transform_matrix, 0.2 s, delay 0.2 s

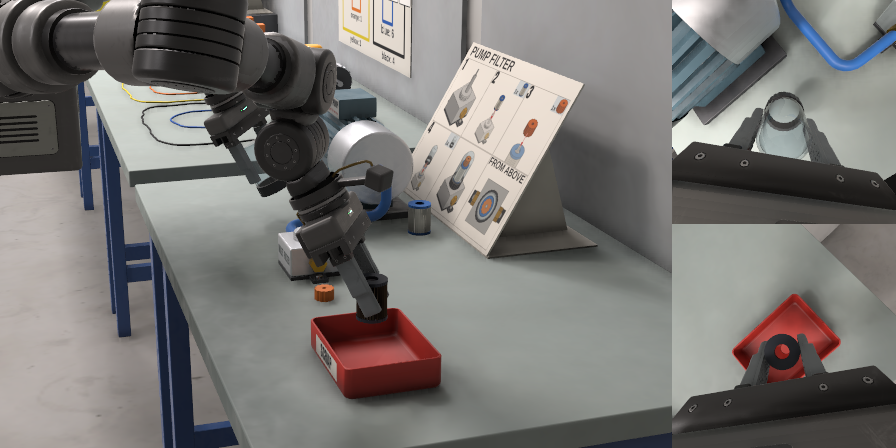R 459 -457 93, 42 -21 -89, -45 -89 0, 37. L 432 165 92, 43 -11 -90, -70 -66 -25, 57. Base. Camera 138 -1658 596, 21 93 -31, 97 -23 -1
right matrix: 0.790 -0.450 0.416 0.459 -0.399 -0.893 -0.207 -0.457 0.465 -0.002 -0.886 0.093; gripper: 0.037
left matrix: 0.567 -0.702 0.430 0.432 -0.739 -0.665 -0.111 0.165 0.364 -0.254 -0.896 0.092; gripper: 0.057
base: 0.000 0.000 0.000

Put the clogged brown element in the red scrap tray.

right matrix: 0.791 -0.449 0.416 0.460 -0.398 -0.894 -0.208 -0.456 0.465 -0.002 -0.885 0.081; gripper: 0.031
left matrix: 0.567 -0.703 0.430 0.433 -0.738 -0.665 -0.112 0.165 0.364 -0.254 -0.896 0.092; gripper: 0.048
